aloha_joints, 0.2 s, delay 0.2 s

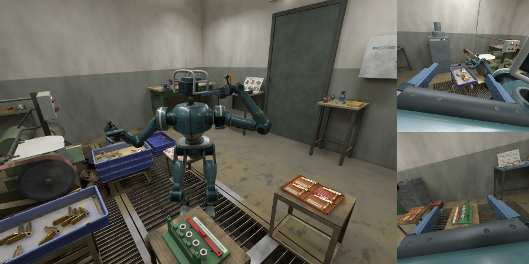R joints -15 44 57 115 -57 75 -46, 361 -403 999, 70 71 -7, 72 -70 3, 110. L joints 78 56 -6 132 -63 63 11, 259 119 1243, 31 -95 -8, -94 -29 -19, 110. Torso joints 254. Base. Camera 1380 125 1437, -93 -5 -36, -4 100 -4
[1.363, 0.974, -0.108, 2.302, -1.105, 1.097, 0.189, 1.00, -0.268, 0.768, 0.993, 2.002, -1.003, 1.311, -0.808, 1.00, 0.254, 0.000, 0.000, 0.000]

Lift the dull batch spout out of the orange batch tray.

[1.377, 1.037, -0.290, 2.254, -1.227, 1.159, 0.326, 1.00, -0.268, 0.769, 0.993, 2.002, -1.003, 1.311, -0.808, 1.00, 0.254, 0.000, 0.000, 0.000]
